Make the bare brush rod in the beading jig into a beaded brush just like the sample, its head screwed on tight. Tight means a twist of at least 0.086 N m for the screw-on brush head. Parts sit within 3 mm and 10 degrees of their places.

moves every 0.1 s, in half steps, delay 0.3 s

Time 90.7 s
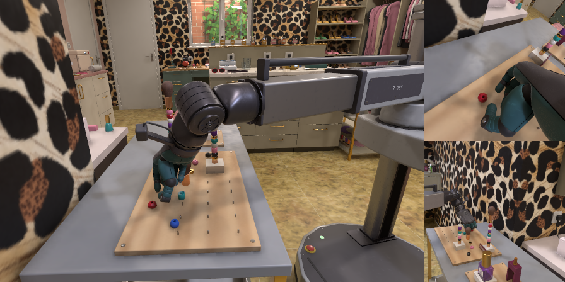C520 R471575365482596477460514591010t518528604i517568605m506536586r492531578l482532570e516524364

R496508501i501495499
R499502502t500499500i500495499
R499502502t500499499i500498499
Rt500503498i500497498m500499497r500499496l501499497
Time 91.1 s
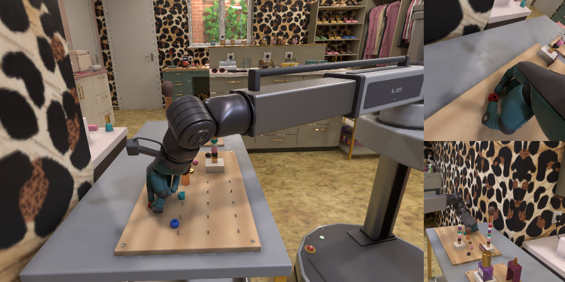C520 R469580364482596477460514591002t518532604i519563605m506536587r492531578l482532570e514528363

Rt501507497i501495497m500498496l502499496
Rm500498496r500499496
R498502501t500507497i501493496m500498496r500499496l502500496
R498500501i501493497m500498496r500499496l501500496
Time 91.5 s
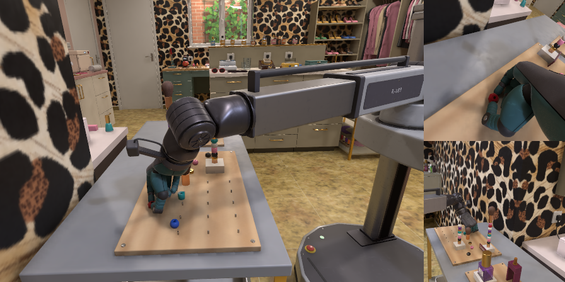C520 R469580364482596477460514591001t518532603i519561604m506535585r492531576l482532568e514528363

R502490499t500505497m500499496r500499496l501499496
R506474498498502499500t500505497i501494497m500499496r500499496l501499496
R517452495496506499500i501494497m500499496r500499496l501500496
R530434495493508498500m500499496r500499496
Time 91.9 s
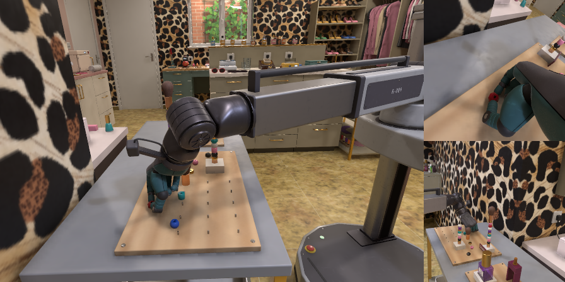C520 R469579364482596477460514591000t518533604i519561604m506533580r492530571l483531563e515527363

R541420505491512497500m500499496r500499496l500500498
R546412520488514495500t500504497m500500496r500500496l500500498
R543410539488514495500i501495498
R540412557491510497500
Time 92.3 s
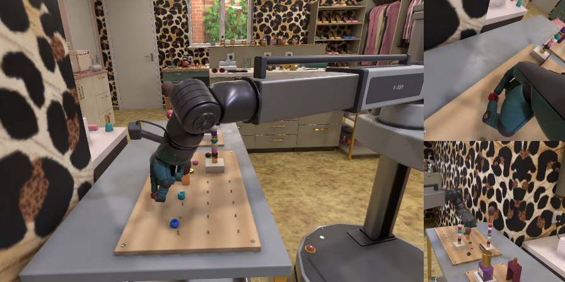C520 R473568363481595474464518592000t518533604i519561604m507532575r492528567l483531559e519515363

R538418570495506497500m500501498r499501498
R538424578
R540430584
R543438587
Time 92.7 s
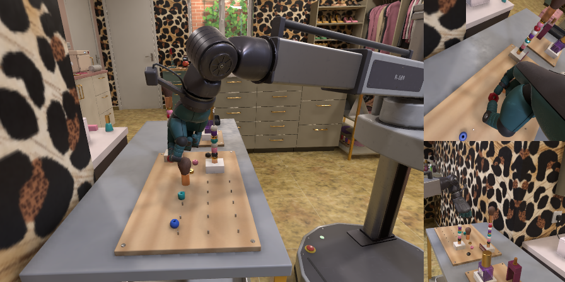C520 R483550371481593469472525593000t518533604i519561604m507532572r492529564l483531557e526499374

R548450590
R552462591
R557480585
R554496578
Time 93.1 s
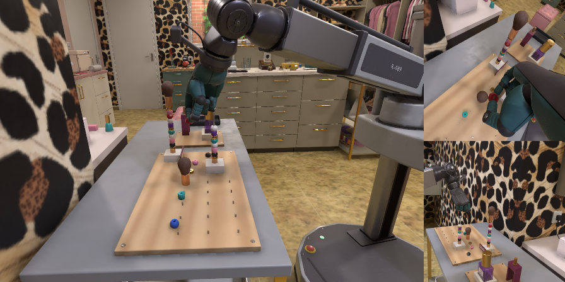C520 R493535390481593469473526593000t518533604i519561604m507533570r492529564l483531556e536488390

R537508556
R520514534
R506512515
R502506506
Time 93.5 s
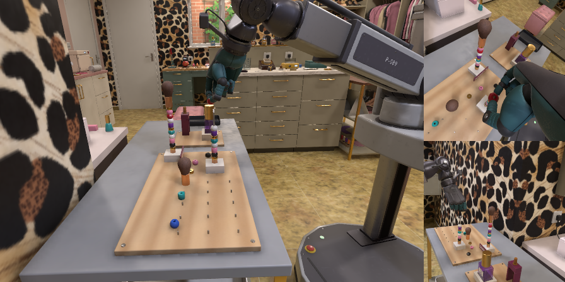C520 R504532404481593469473526593000t518533604i519561604m507533570r492529564l483531556e547487403

hold
hold
hold
hold
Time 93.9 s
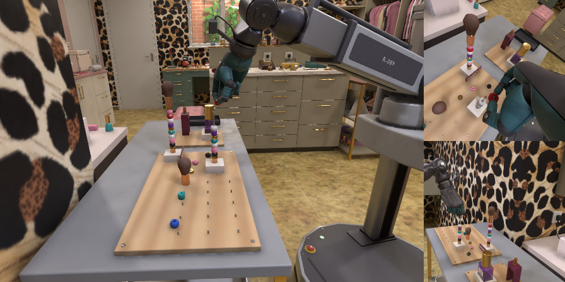C520 R506534407481593469473525593000t518533604i519561604m507533570r492529564l483531556e549488405

hold
R498502501
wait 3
R496500501
R492500500t499504496r500500499
R487502500
R487502500
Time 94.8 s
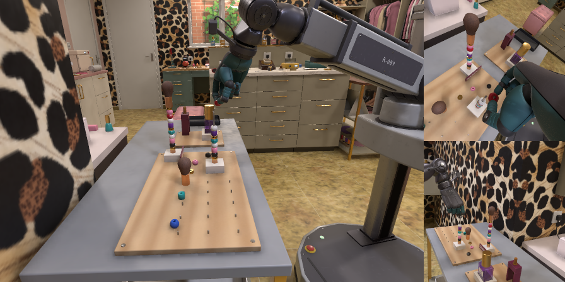C520 R506534407481593469473525593000t518533604i519561604m507533570r492529564l483531556e549489404

R489504499
R491504498
R492506500
R496508501
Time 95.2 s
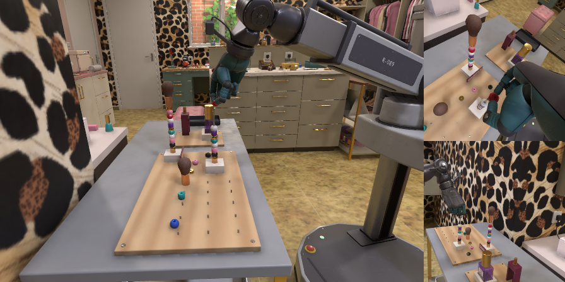C520 R504534407481593469473525593000t518534604i519561605m507533570r492529564l483531556e546489404

R498510501
R498510501
R498510501
R499510502
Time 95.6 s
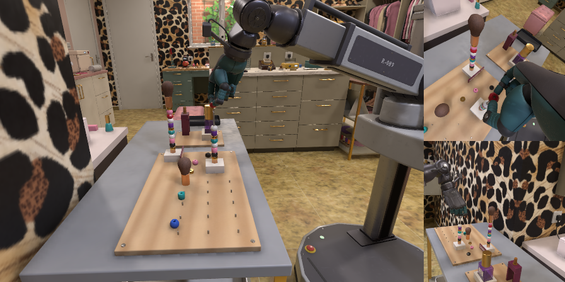C520 R503536407481593469473525593000t518534604i519561605m507533570r492529564l483531556e546490404

R498508501
hold
R498502501
hold
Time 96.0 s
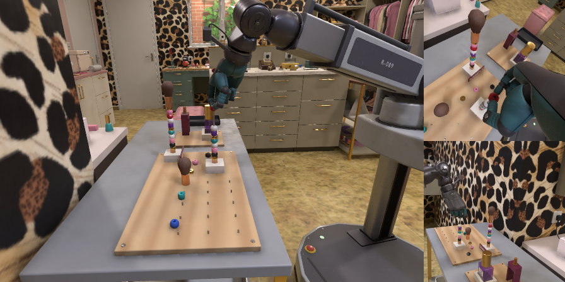C520 R503538407481593469473525593000t518534604i519561605m507533570r492529564l483531556e546492404

hold
R499518502
R499536502t500503498i501496499
R498542501t500501499i500499500
R498534501t500499500i500500499r500500501
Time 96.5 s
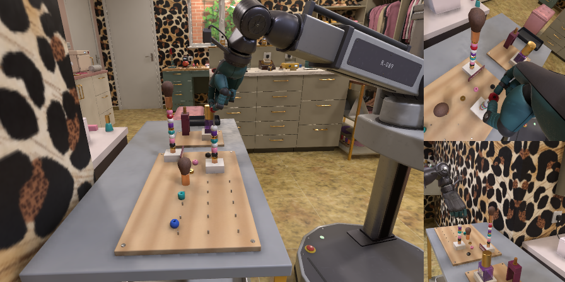C520 R503540407481593469473525593000t518534604i519561605m507533570r492529564l483531556e546493404

R498522501i500500499r500500501
Rt500499500i500501500r500500499
Rt500498500r500500499
Rt500496501i499503500
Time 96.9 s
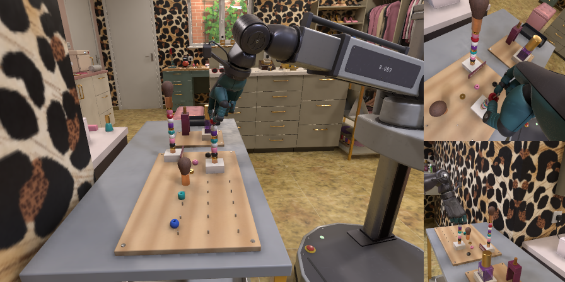C520 R503547407481593469473525593000t518533604i519562605m507533570r492529565l483531557e546499404

Rt500495500i499505500m500500505r500500503l500500502
Rm500501510r499501507l500500505
R501498502m500501505r499501505l500501510
R507484504503500497500m500503509l500500506
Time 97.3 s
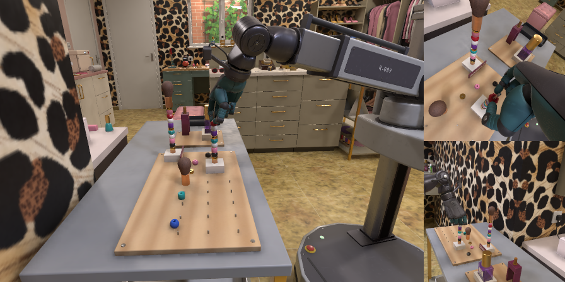C520 R503547407481593469473525593005t518529605i518565605m507533571r492529565l483531557e546499404

R514466506506498492500m500502507r500501503
R512440507511496486500m500502507r500501503l500500505
R504418507517496478500r500501503
R492410507520496475500m499501503r500501503
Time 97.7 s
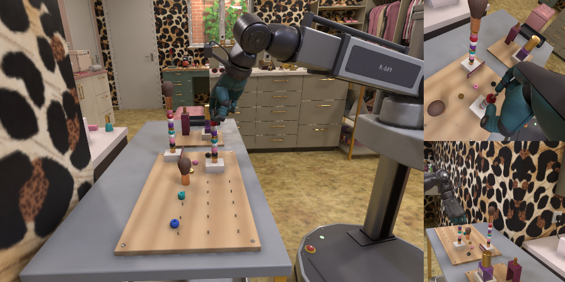C520 R505543407484594471473524593010t518527604i518568605m507535582r492530572l482531564e547496404

R478416504522494475500r500501503l500501502
R472440504518494478500
R471466507513496481500l500501502
R469496509510496485500l500501502
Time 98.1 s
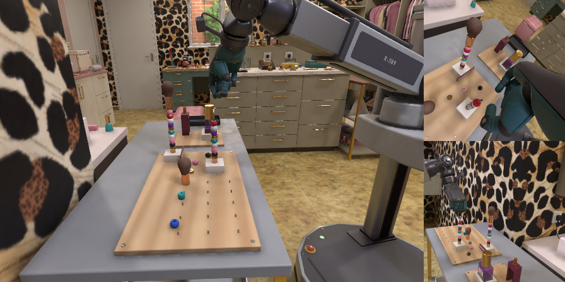C520 R504526409500599483473516595010t518527604i518568605m506536586r492531577l482531569e538481399

R465522510512496486500
R464552511516496483500
R460578514518496478500
R465594515517496478500
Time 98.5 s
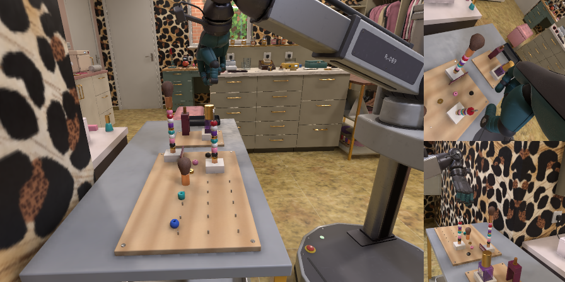C520 R499524411512599492472511595010t518527604i518568605m506536587r492532578l482532570e526479396

R470600513514496483500
R479604513
R484604511
R493604511
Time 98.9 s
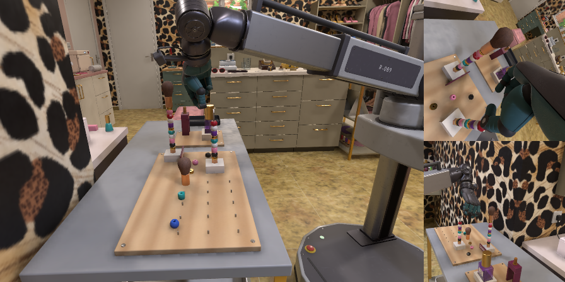C520 R492542414527596504470505595010t518527604i518568605m506536587r492532578l482532571e514496393

R498598507
R501582504
R501560502
R501534502
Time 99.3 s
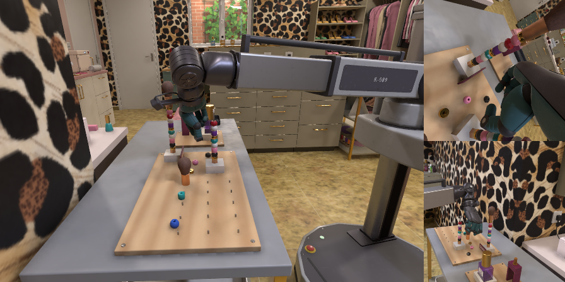C520 R491564416528596505470504595010t518527604i518568605m506536587r492532578l482532571e512515395

hold
hold
hold
hold
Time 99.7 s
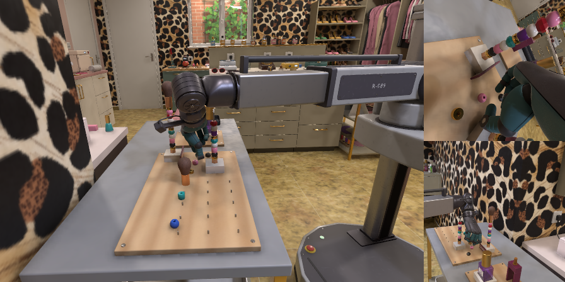C520 R491573416527596505470504595010t518527604i518568605m506536587r492532578l482532571e513522395

R496514501
R496530499t500502500i500498500
R496536499t500505500i501495500
R496530499
R498520501i501495499
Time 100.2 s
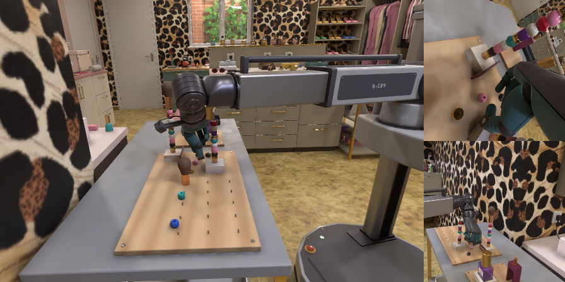C520 R491574416527596505470504595010t518527604i518568605m506536587r492532578l482532571e512525395

R498508501t499502500i500495499
Ri500495499
R500504500t500499499i499500500
R500504500t501501498i500498499m500500499r500499499l501500499
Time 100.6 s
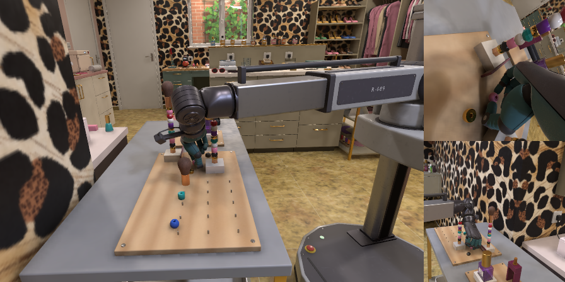C520 R490579416527596505470504595003t518532604i519562604m506536587r492532578l482532571e512528395

Rt501505497i501496498m501498496r500499496l501499497
Rt501506497i501495498l502499496
Ri501495498m500498496r500499496l502499496
R498500501t500506498i501493498m500498496r500499496l502500496
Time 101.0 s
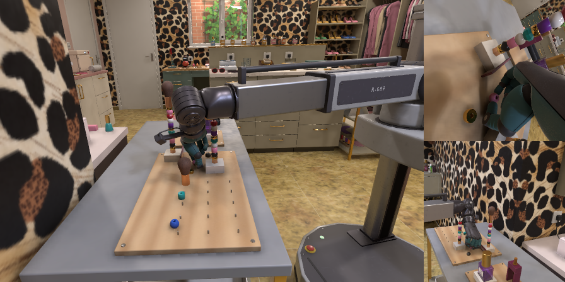C520 R490580416527596505470504595001t518532603i519560603m506536586r492532578l482532570e512528395

R498490499t500505498m500498496r500499496l501499496
R496474495t500504498i501494497m500499496r500499496l501499496
R494450485t500503498i501495498m500499496r500499496l501499496
R489430476500498500500t500501498i501497498m500499496r500499496l501500498
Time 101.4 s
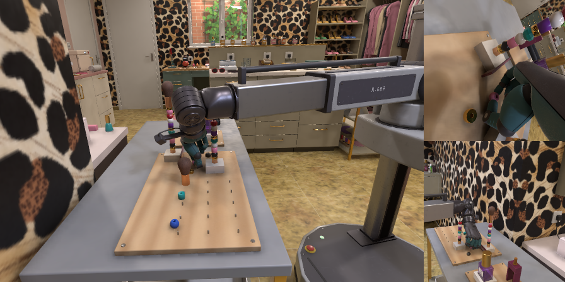C520 R490579416527596505470504595000t518534604i519560604m507533581r492530573l483531564e512528395

R485414469499492498500t499500499i500497499m500500497r500500496l500501500
R483404463499486498500t499501499m500501499
R483398463498476499500t500502499i501496498
R485398465495470497500i501495497m500501499
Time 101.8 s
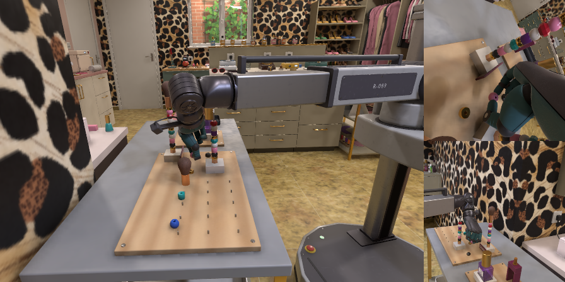C520 R488568412527596505469504595000t518534604i519560604m507532576r492529569l484530560e510516391

R490408474495474497500t500503498m500500498r499500497l501501500
R497424484498484499500i501494497m500500497r499500496l501501499
R508446500t500504497m500500497l501500498
R521466515500498500500t500503498i501495498
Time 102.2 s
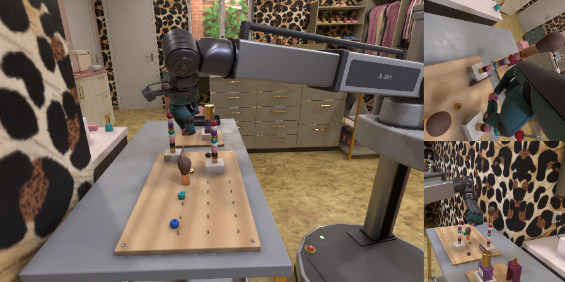C520 R485547404528596508453507588000t518534604i519560604m507533575r492529567l483530560e511498385

R542480527t500501498i501497498l501500501
R562484532i500497499m500500503r500500501l501500503
R574484526t499500499m500500505r500500502l501500504
R574484518r500500502l501500504
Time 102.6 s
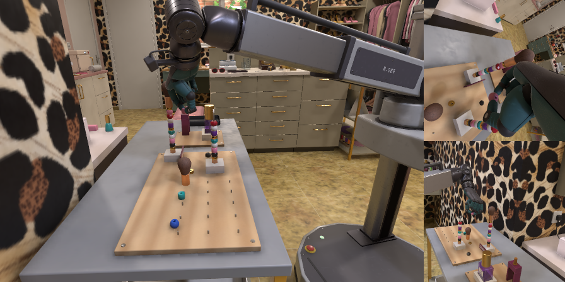C520 R488537405527596508449507586000t518534604i519560604m507533571r492529565l483531557e516490387

R554492507t500502499i501496498
R532500501i501496497m500500499r500500499l501501501
R512504498i501496498r500500497l501501500
Rt500501499i501497499m500501500r499500499l501501501
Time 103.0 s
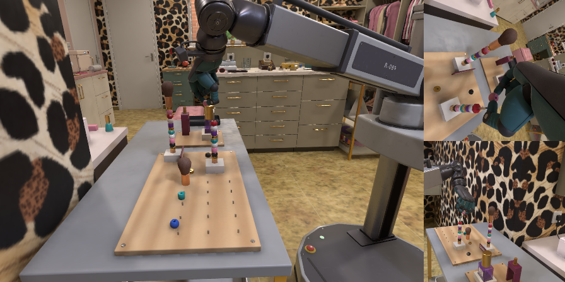C520 R503533409527596508449507586000t517533604i519560604m507533576r492529568l483530561e530488391

Ri500497499m500501502r499500500l500500502
R499500502r499500501l500500503
Rm500500502
hold
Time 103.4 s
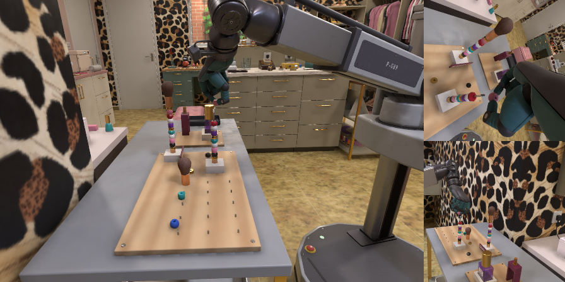C520 R506534409527596508449507586000t518534604i519560604m507533575r492530568l483531560e532489391

R496500499
R493500496
R490502495
R490504495
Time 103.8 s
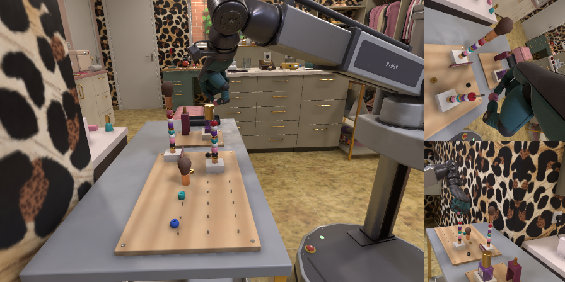C520 R506534409527596508449507586000t518534604i519560604m507533577r491530570l482531562e532489391

R493506498
R496510499
R498512501
R498512501
